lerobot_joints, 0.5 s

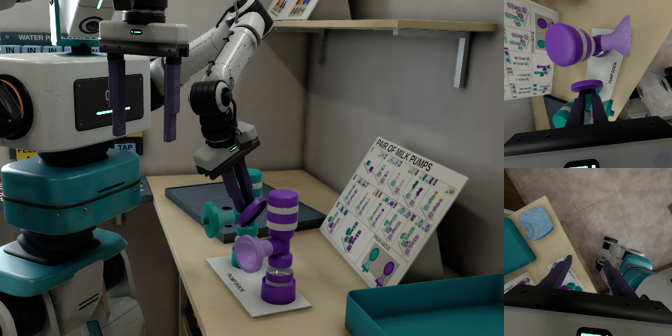R joints 132 40 -93 108 130 -103 -27, 340 -156 370, -1 -1 -100, -99 -15 1, 78. L joints 125 9 -120 109 111 -85 63, 385 124 177, 9 44 -90, -37 -82 -44, 15. Torso joints 378. Base. Camera 854 -841 529, -41 88 -25, 90 43 3
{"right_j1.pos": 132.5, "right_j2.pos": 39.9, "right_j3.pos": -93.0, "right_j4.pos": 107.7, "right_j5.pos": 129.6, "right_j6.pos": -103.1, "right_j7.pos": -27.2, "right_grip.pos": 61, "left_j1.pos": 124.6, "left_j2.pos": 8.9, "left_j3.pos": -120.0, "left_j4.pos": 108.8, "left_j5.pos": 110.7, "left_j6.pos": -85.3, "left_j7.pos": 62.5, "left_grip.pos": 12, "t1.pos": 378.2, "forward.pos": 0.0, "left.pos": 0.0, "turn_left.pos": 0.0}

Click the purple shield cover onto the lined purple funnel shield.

{"right_j1.pos": 124.7, "right_j2.pos": 22.9, "right_j3.pos": -91.4, "right_j4.pos": 93.6, "right_j5.pos": 123.0, "right_j6.pos": -99.7, "right_j7.pos": -47.1, "right_grip.pos": 61, "left_j1.pos": 126.6, "left_j2.pos": 6.8, "left_j3.pos": -119.5, "left_j4.pos": 116.9, "left_j5.pos": 105.8, "left_j6.pos": -75.4, "left_j7.pos": 90.3, "left_grip.pos": 5, "t1.pos": 379.2, "forward.pos": -0.1, "left.pos": 0.0, "turn_left.pos": 0.0}
